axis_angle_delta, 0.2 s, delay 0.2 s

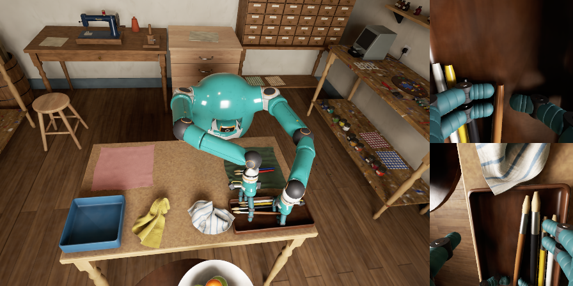R 643 6 86, 27 0 -96, -96 1 -27, 101, tips 0 -59 145, 12 58 147, -12 59 146. L 642 159 8, -14 -2 -99, 99 -10 -14, 17, tips 0 18 129, 12 -16 131, -12 -16 131. Base. Camera 1189 -264 1000, -71 14 -69, 13 99 7

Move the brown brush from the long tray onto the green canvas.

right position: 0.0 0.0 0.0; gripper: 10.1; thumb: 0.0 0.0 0.0; index: 0.0 0.0 0.0; middle: 0.0 0.0 0.0
left position: 0.0 -0.2 -0.1; gripper: 1.2; thumb: 0.0 -0.4 0.0; index: 0.0 0.4 0.0; middle: 0.0 0.4 0.0
